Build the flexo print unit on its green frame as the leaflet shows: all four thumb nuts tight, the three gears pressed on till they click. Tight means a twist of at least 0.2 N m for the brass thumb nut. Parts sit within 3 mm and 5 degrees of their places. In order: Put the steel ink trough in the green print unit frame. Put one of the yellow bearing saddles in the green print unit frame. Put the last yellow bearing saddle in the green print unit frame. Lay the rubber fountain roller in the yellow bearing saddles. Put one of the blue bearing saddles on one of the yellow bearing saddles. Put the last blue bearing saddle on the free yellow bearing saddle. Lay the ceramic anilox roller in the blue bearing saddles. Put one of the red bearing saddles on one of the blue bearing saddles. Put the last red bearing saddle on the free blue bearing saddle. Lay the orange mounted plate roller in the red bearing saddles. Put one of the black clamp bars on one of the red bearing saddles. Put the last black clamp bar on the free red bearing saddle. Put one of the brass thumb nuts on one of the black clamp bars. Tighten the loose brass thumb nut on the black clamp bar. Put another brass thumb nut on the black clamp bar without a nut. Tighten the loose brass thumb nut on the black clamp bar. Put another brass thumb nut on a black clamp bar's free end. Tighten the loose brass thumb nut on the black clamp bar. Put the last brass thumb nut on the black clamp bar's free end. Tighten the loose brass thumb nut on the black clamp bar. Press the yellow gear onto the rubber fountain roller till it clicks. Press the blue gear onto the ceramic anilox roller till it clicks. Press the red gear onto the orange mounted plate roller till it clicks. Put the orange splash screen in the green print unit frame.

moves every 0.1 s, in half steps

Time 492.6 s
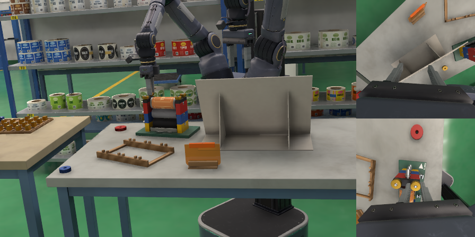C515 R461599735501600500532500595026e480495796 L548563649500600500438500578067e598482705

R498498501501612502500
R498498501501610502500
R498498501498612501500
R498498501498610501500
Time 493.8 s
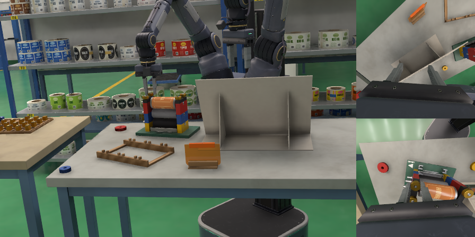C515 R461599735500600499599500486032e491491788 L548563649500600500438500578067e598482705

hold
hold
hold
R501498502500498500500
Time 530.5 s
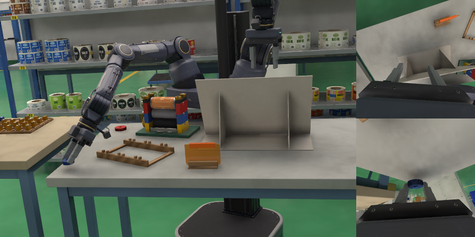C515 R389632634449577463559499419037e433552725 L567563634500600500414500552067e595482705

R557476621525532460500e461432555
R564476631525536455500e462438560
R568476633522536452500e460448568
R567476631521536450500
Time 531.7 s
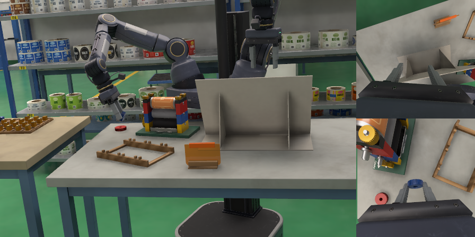C515 R432615713541591493484499401037e414524785 L567563634500600500414500552067e595482705

R563466605491532453500
R554470592490528458500e520504624
R542476568489520468500
R529482548492514479500
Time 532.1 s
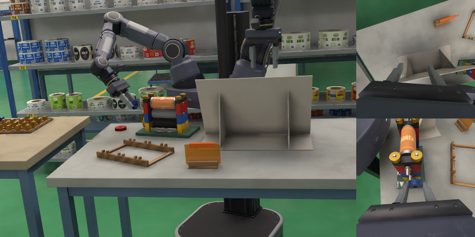C515 R443609732562574475464500407037e418523811 L567563634500600500414500552067e595482705

R515490524496508488500
hold
hold
hold
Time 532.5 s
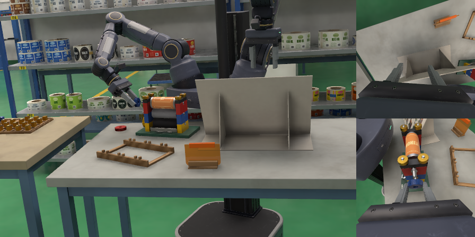C515 R444608735565571472460500408037e420524815 L567563634500600500414500552067e595482704

hold
R506516501
R507532500
R507540500
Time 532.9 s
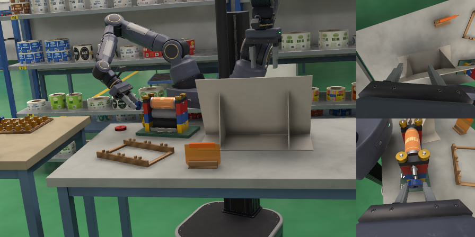C515 R445613734565570472460500408037e418526815 L567563634500600500414500552067e595482705

R507540500
R512534499
R515524497
R510512497
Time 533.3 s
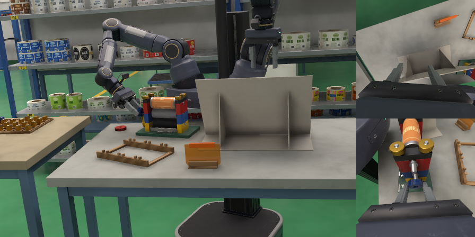C515 R448620734565571472460500408037e416531813 L567563634500600500414500552067e595482705

hold
hold
R503498500
R506498498500498500500
R509498496
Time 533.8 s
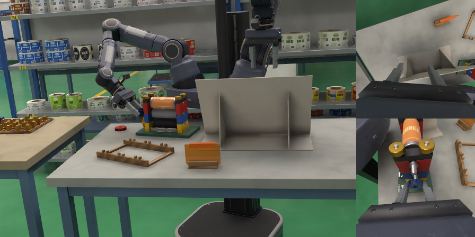C515 R448620733565571473461500408037e415531812 L567563634500600500414500552067e595482705

R510498497
R512498496
R512498496
R512498496
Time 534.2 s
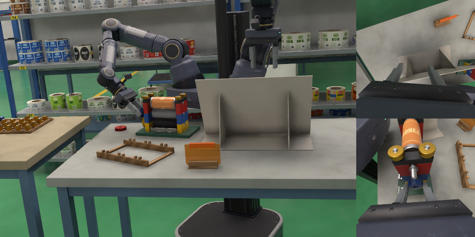C515 R450620732565571473461500408037e415531811 L567563634500600500414500552067e595482705

R512498496
R512498496
R512498496
R512498496
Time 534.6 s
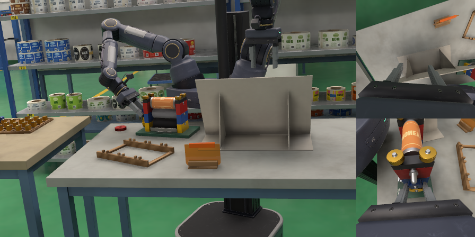C515 R452620731565571473461500408037e415531810 L567563634500600500414500552067e595482705

hold
hold
R503498500
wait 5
R501498502
R498498501
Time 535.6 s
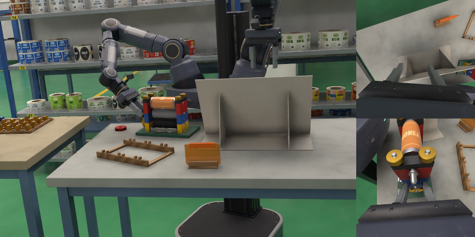C515 R452620731565571473461500408037e415531810 L567563634500600500414500552067e595482705

hold
hold
R501498502
hold
R501498502500500500515
R501498502500500500509
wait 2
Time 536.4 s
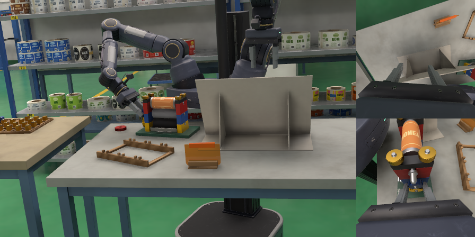C515 R452620731565571473461500408040e415531810 L567563634500600500414500552067e595482705

hold
hold
hold
hold
R484480509
